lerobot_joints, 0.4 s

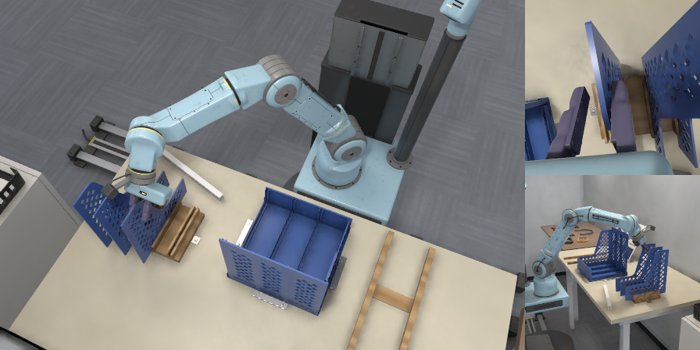R joints 49 28 10 73 6 61 112, 580 -378 247, 60 -2 -80, 0 -100 3, 24. Torso joints 322. Base. Camera 912 112 1252, -47 -21 -86, -40 92 -1
{"j1.pos": 48.6, "j2.pos": 28.4, "j3.pos": 9.7, "j4.pos": 72.6, "j5.pos": 6.3, "j6.pos": 60.8, "j7.pos": 112.1, "grip.pos": 33, "t1.pos": 322.5, "forward.pos": 0.0, "left.pos": 0.0, "turn_left.pos": 0.0}

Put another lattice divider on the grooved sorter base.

{"j1.pos": 48.6, "j2.pos": 28.4, "j3.pos": 9.7, "j4.pos": 72.6, "j5.pos": 6.3, "j6.pos": 60.8, "j7.pos": 112.2, "grip.pos": 1, "t1.pos": 322.5, "forward.pos": 0.0, "left.pos": -0.2, "turn_left.pos": 0.0}
